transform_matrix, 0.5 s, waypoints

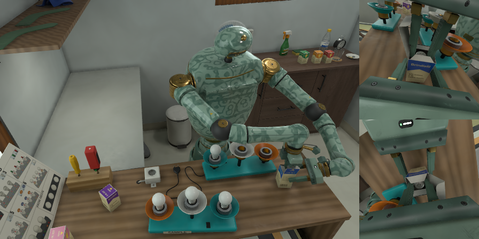R 515 116 98, 2 6 -100, 93 -36 0, 29. L 521 131 65, -41 -84 -37, -90 44 -1, 55. Base. Camera 1064 -539 949, -76 22 -61, 31 95 -3
right matrix: 0.358 0.933 0.024 0.515 0.931 -0.359 0.059 0.116 0.064 0.001 -0.998 0.098; gripper: 0.029
left matrix: -0.171 -0.897 -0.407 0.521 -0.328 0.441 -0.835 0.131 0.929 -0.009 -0.369 0.065; gripper: 0.055
base: 0.000 0.000 0.000

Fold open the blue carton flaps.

right matrix: 0.354 0.933 0.061 0.514 0.923 -0.359 0.138 0.115 0.150 0.008 -0.989 0.105
left matrix: -0.172 -0.897 -0.407 0.521 -0.332 0.442 -0.833 0.131 0.927 -0.008 -0.374 0.064; gripper: 0.052
